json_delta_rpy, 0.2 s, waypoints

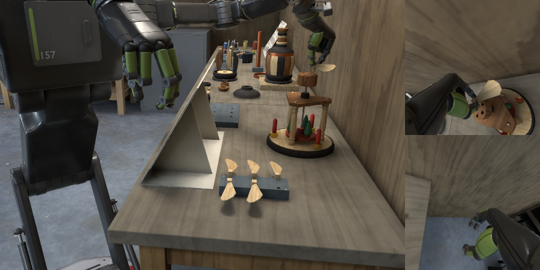R 523 6 320, 0 1 -100, 97 23 0, 45, tips 15 17 124, 24 77 126, 6 77 125, -10 40 66, -22 40 59. L 315 666 282, -17 2 -99, -20 -98 1, 1, tips 15 -35 124, 16 -57 126, 6 -44 67, -10 -42 59, -22 -41 54. Base. Camera 1004 -238 464, -76 54 -36, 57 82 1

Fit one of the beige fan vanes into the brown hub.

{"right": {"position": {"x": 0.0, "y": -0.2, "z": 0.0}, "thumb": {"thumb_x": 0.1, "thumb_y": 0.1, "thumb_z": 0.0}, "index": {"index_x": 0.0, "index_y": 0.2, "index_z": 0.0}, "middle": {"middle_x": 0.0, "middle_y": -0.7, "middle_z": 0.0}, "ring": {"ring_x": 0.0, "ring_y": 0.0, "ring_z": 0.1}, "little": {"little_x": 0.2, "little_y": 0.1, "little_z": -0.3}}, "left": {"position": {"x": -0.2, "y": -4.2, "z": -1.5}, "rotation": {"roll": 1.3, "pitch": -0.9, "yaw": -1.0}, "grip": 0.00, "thumb": {"thumb_x": 0.8, "thumb_y": -7.1, "thumb_z": -2.1}, "index": {"index_x": 1.1, "index_y": 6.8, "index_z": -2.1}, "middle": {"middle_x": -0.1, "middle_y": 0.1, "middle_z": -0.2}, "ring": {"ring_x": -0.2, "ring_y": -0.2, "ring_z": -0.3}, "little": {"little_x": 0.3, "little_y": 0.1, "little_z": 0.0}}, "base": {"forward": -0.1, "left": -0.2, "turn_left": 0.0}}
